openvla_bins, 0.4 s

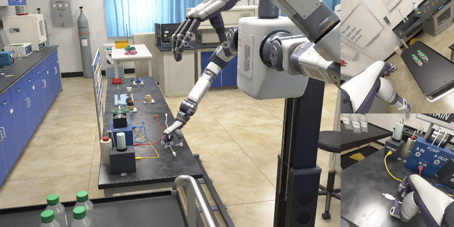R 14 174 1689, 11 99 -3, -98 10 -19, 12, tips 17 28 106, 18 66 108, 7 44 74, -10 40 66, -21 39 60. L 75 -138 787, 4 95 32, 99 -7 11, 96, tips 15 12 123, 21 -106 124, 4 -106 125, -13 -107 122, -28 -104 102. Base. Camera 725, -3 -95 -32

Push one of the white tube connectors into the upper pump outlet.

132 148 126 128 128 128 32 128 128 128 128 128 128 128 128 128 128 128 128 128 128 128 128 128 128 128 128 128 255 128 128 128 128 128 128 128 128 128 128 128 128 128 128 128 128 128 128
